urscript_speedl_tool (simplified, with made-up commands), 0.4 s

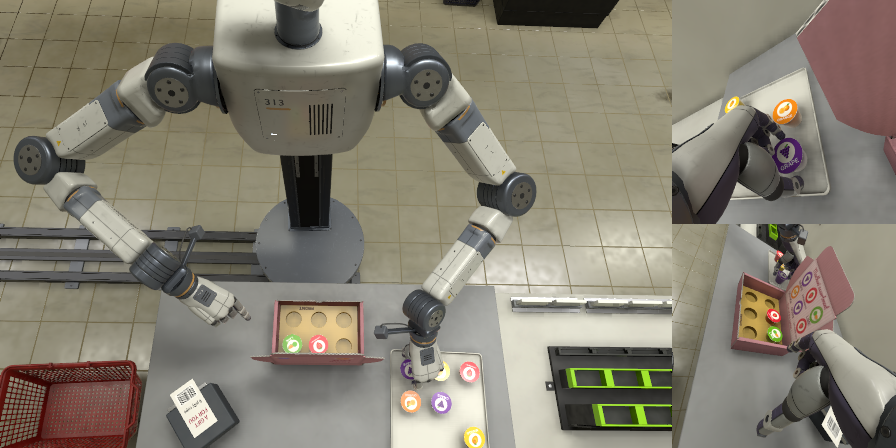R -220 1024 216, 0 100 0, 89 0 -46, 72, tips 15 -12 123, 15 106 124, 6 44 75, -10 40 66, -21 39 60. L 227 1145 86, -7 100 -2, -27 0 96, 37, tips 15 -11 124, 15 -82 125, 6 -43 74, -10 -41 66, -21 -39 59. Base. Camera 1987, 3 92 38, 100 -4 0

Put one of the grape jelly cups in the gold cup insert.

right: speedl(in_tool([0.000, 0.000, 0.000, 0.00, 0.00, 0.00]), a=5)
right: rq_move(65)
right: set_thumb([0.000, 0.000, 0.000])
right: set_index([0.000, 0.000, 0.000])
right: set_middle([0.000, 0.000, 0.000])
right: set_ring([0.000, 0.000, 0.000])
right: set_little([0.000, 0.000, 0.000])
left: speedl(in_tool([0.001, 0.000, 0.005, 0.00, 0.00, 0.00]), a=5)
left: rq_move(169)
left: set_thumb([0.000, -0.014, 0.000])
left: set_index([0.000, 0.013, 0.000])
left: set_middle([0.000, 0.000, 0.000])
left: set_ring([0.000, 0.000, 0.000])
left: set_little([0.000, 0.000, 0.000])
set_base([0.000, 0.000, 0.000])
